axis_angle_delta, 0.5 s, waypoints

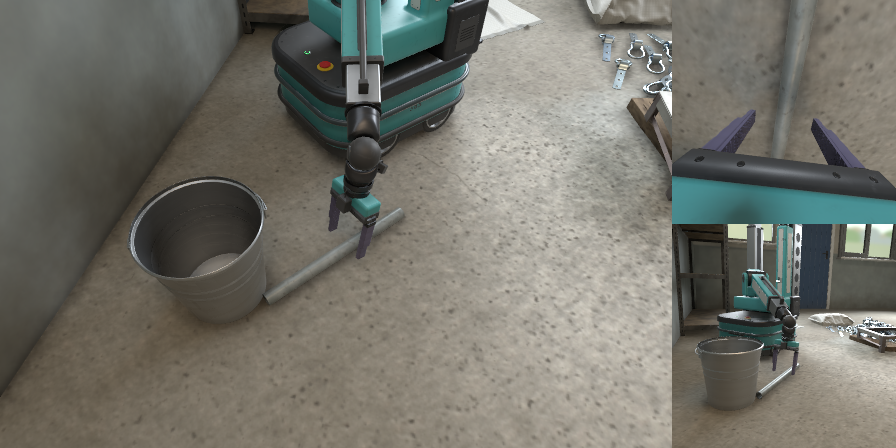R 423 462 51, 20 1 -98, -6 100 0, 104. Camera 797 1017 927, -34 -54 -77, -83 56 -3

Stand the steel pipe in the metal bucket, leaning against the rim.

position: 0.3 0.1 -3.3; rotation: -0.03 -0.83 -0.56 0.5; gripper: 6.4
